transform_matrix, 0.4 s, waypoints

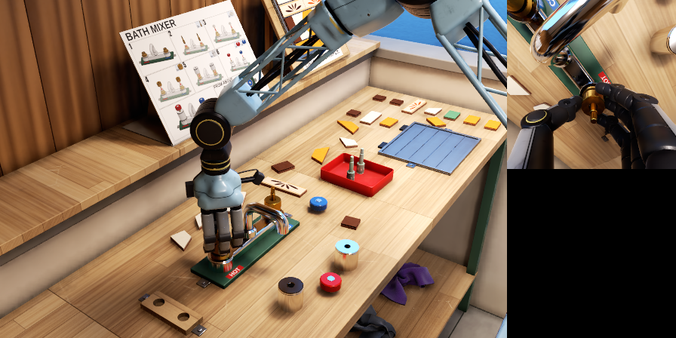R 763 36 85, 0 0 -100, -77 64 0, 34, tips 0 -27 175, 30 15 175, 0 30 179, -30 15 175. Camera 110 794 820, 52 -70 -49, -81 -59 -2
matrix: -0.641 -0.768 -0.001 0.763 -0.768 0.641 0.000 0.036 0.000 0.001 -1.000 0.085; gripper: 0.034; thumb: 0.000 -0.027 0.175; index: 0.030 0.015 0.175; middle: 0.000 0.030 0.179; ring: -0.030 0.015 0.175

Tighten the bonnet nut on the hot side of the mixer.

matrix: -0.998 -0.065 0.002 0.762 -0.065 0.998 -0.004 0.038 -0.002 -0.004 -1.000 0.086; gripper: 0.019; thumb: 0.000 -0.008 0.169; index: 0.030 0.014 0.175; middle: 0.000 0.012 0.173
